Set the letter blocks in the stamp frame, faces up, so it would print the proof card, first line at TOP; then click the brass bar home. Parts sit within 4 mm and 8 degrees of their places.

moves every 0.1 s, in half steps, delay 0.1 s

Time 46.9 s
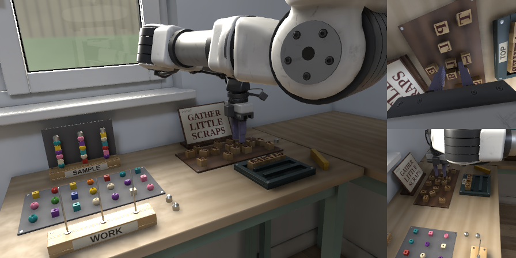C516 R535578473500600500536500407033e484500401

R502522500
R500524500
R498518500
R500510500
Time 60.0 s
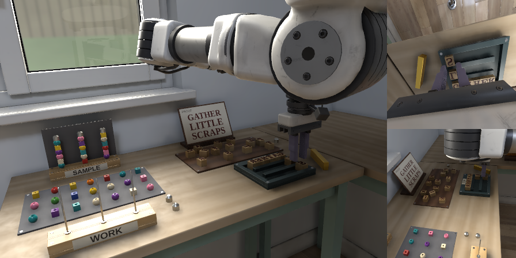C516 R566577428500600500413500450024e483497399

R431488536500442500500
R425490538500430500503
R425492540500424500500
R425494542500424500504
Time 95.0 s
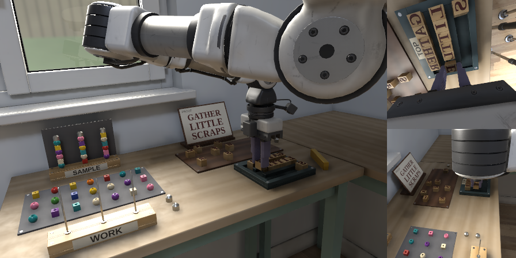C516 R541579422500600500544500410025e465493380

R504512502
R502510502
R502510500
R504508500
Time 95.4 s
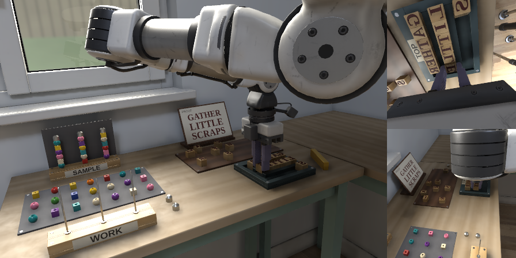C516 R542581422500600500544500410025e466494381

R504506500
hold
hold
hold
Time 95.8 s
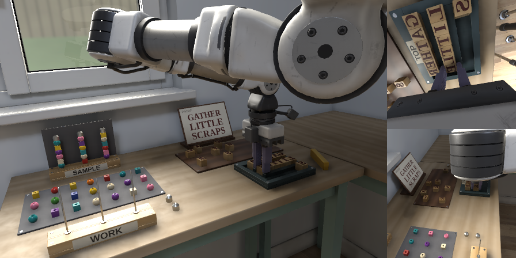C516 R542582422500600500544500410025e466495382

R500500500500500500510
R500500500500500500505
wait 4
R500492500
R500474500
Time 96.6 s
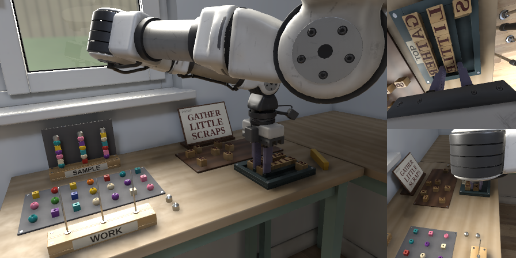C516 R543582422500600500544500410030e466495382

R495464511
R483468538500502500500
R470480565500504500503
R464486580500504500500
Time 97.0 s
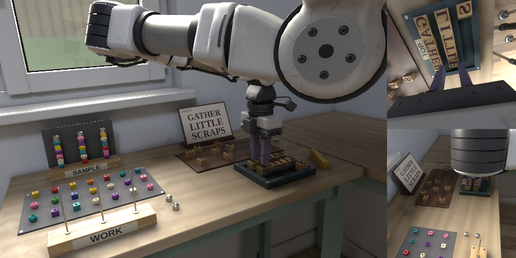C516 R540576427500600500543500410030e466492381

R462490586500504500506
R459492588500504500500
R459496590500506500500
R459498590
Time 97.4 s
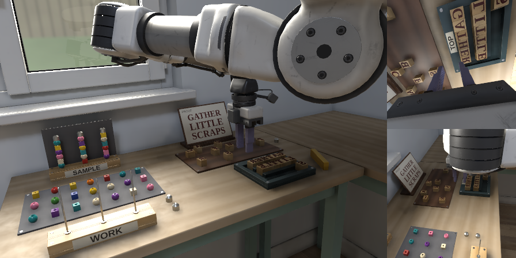C516 R532574446501600500540500408036e469493385

R459502590500504500500
R459506590500506500500
R461510588500506502503
R462514584502504502500
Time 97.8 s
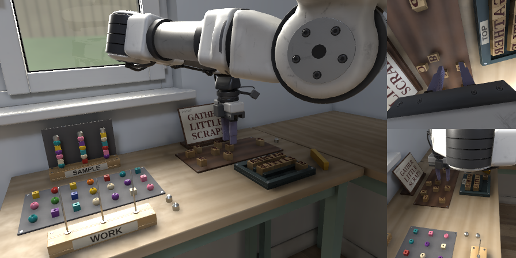C516 R524574464501600499536499407036e475497392

R467516575502504500500
R473516555
R484512536
R492506517
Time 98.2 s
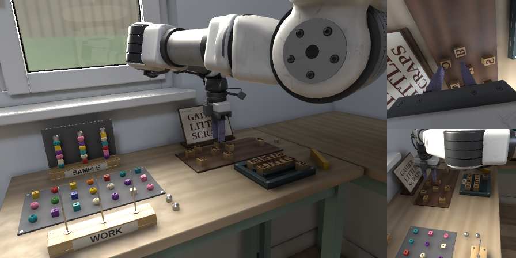C516 R517577478501600500534499406039e480501398

hold
hold
hold
hold
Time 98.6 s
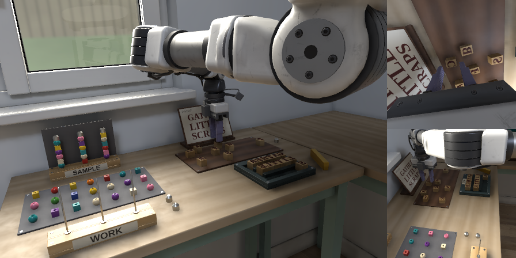C516 R517577480500600500534500406039e481501398

R502512500
R502522500500498500500
R502524500
R500518500
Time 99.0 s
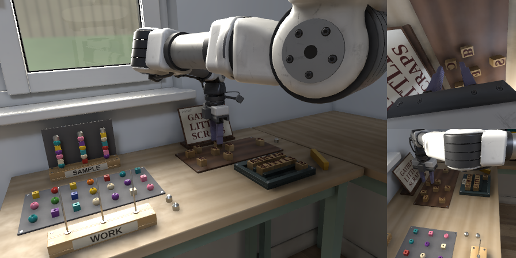C516 R517581480500600500535500406039e481503399

R500510498
hold
hold
R500500500500500500475
hold
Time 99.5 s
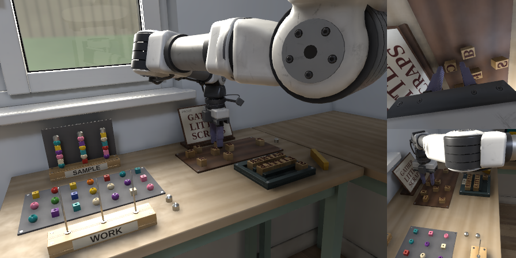C516 R517582479500600500535500406039e481503398

hold
hold
hold
hold
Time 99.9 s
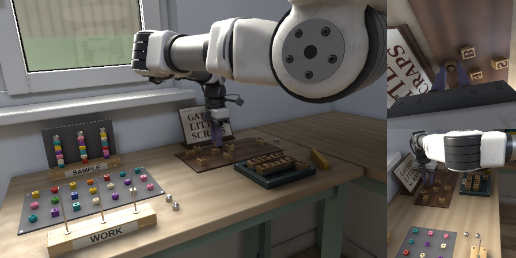C516 R517582479500600500535500406025e481503398

R500496500
R500476500
R504456496
R523456473500498500500
R545470445
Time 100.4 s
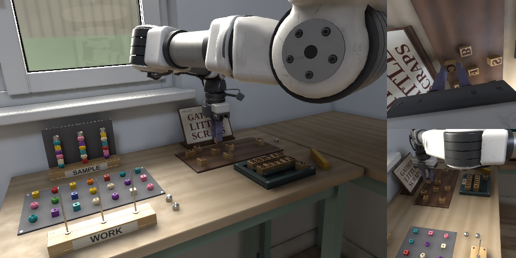C516 R519575477500600500536500407025e480499397

R559480424500496500500
R566484415
R571492412498496500500
R571496412498496500500
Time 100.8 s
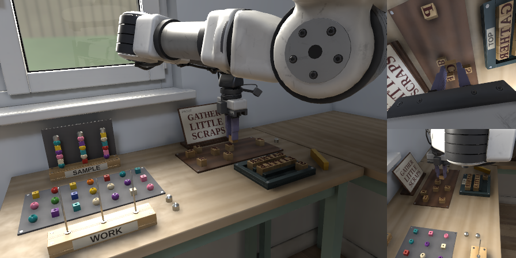C516 R532572460500600500538500407025e475494392

R573498412500494500500
R573498412
R571500410500496500500
R571502412498496500500
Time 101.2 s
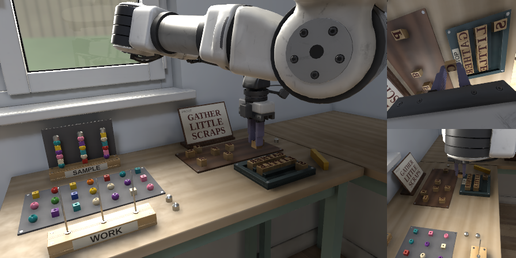C516 R547572442500600501541501409025e475491392

R571506412498496498500
R568510415498496498500e518508518
R557512430500496500500
R540512450
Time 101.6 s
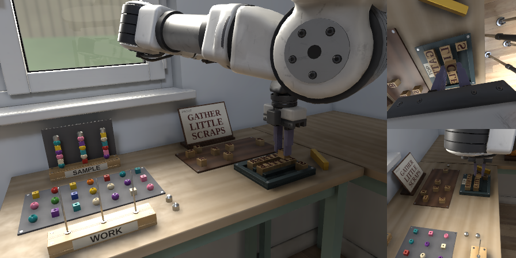C516 R561574425500600500544500410025e479491395

R521518474
R507524491
R500518500
R500506502
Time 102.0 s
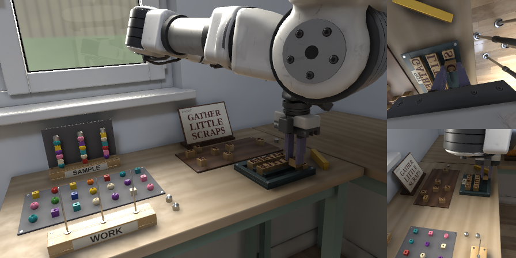C516 R564578421500600500544500410025e480493397

hold
R500500500
hold
R500504500
R502510500
R502512500
